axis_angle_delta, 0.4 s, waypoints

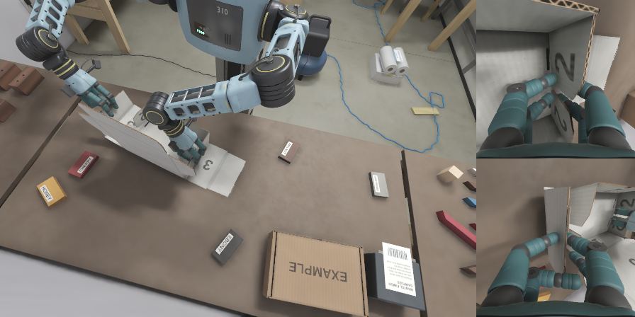R 479 -211 905, 0 47 -88, -1 88 47, 0, tips 18 -1 127, 19 12 131, -19 30 131, -19 22 85. L 471 111 827, 0 40 -92, 0 92 40, 0, tips 20 8 130, 19 -5 128, -19 -9 131, -19 7 129. Base. Camera 728 349 1489, -43 -15 -89, -43 90 6

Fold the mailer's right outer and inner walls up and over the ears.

right position: 0.0 0.4 0.4; rotation: -1.00 0.02 0.07 1.2; thumb: 0.0 1.2 -0.7; index: 0.0 -1.3 -0.6; middle: 0.0 0.0 0.0; ring: 0.0 0.0 0.1
left position: 0.0 0.0 -0.1; rotation: 0.98 0.09 0.18 0.4; thumb: 0.0 -2.0 -1.3; index: 0.0 1.1 -0.4; middle: 0.0 0.8 -0.3; ring: 0.0 -1.5 -0.8
base: 0.0 0.0 0.0
